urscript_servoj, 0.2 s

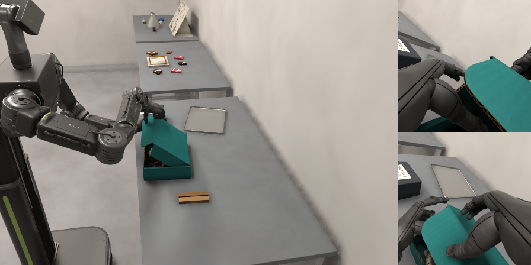R joints 70 22 -77 104 46 -65 62, 508 74 186, -5 24 -97, 90 42 6, 55, tips 13 6 105, 20 73 105, 5 73 105, -8 33 56, -18 33 50. L joints 6 21 -41 106 -62 -57 159, 546 124 117, 90 -40 -17, -42 -90 -13, 81, tips 13 10 103, 20 -89 104, 5 -89 105, -8 -34 56, -18 -32 50. Torso joints 798. Base. Camera 458 -1227 945, 17 83 -54, 98 -18 3
servoj([1.2195, 0.3844, -1.3507, 1.8226, 0.8013, -1.1413, 1.0806]) # right
rq_move(81) # right
set_thumb([0.013, 0.006, 0.105]) # right
set_index([0.020, 0.073, 0.105]) # right
set_middle([0.005, 0.073, 0.105]) # right
set_ring([-0.008, 0.033, 0.056]) # right
set_little([-0.018, 0.033, 0.050]) # right
servoj([0.1129, 0.3730, -0.7144, 1.8467, -1.0786, -0.9967, 2.7712]) # left
rq_move(0) # left
set_thumb([0.013, 0.010, 0.103]) # left
set_index([0.020, -0.089, 0.104]) # left
set_middle([0.005, -0.089, 0.105]) # left
set_ring([-0.008, -0.034, 0.056]) # left
set_little([-0.018, -0.032, 0.050]) # left
set_torso([0.798])
set_base([0.000, 0.000, 0.0000])

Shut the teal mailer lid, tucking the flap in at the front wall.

servoj([1.2184, 0.3847, -1.3511, 1.8234, 0.7987, -1.1400, 1.0812]) # right
rq_move(84) # right
set_thumb([0.012, 0.007, 0.105]) # right
set_index([0.019, 0.074, 0.105]) # right
set_little([-0.017, 0.033, 0.050]) # right
servoj([0.0575, 0.3979, -0.7172, 1.9135, -1.0953, -1.0187, 2.7636]) # left
set_thumb([0.013, 0.010, 0.104]) # left
set_ring([-0.008, -0.034, 0.055]) # left
set_little([-0.018, -0.032, 0.049]) # left
set_base([0.000, 0.000, 0.0001])
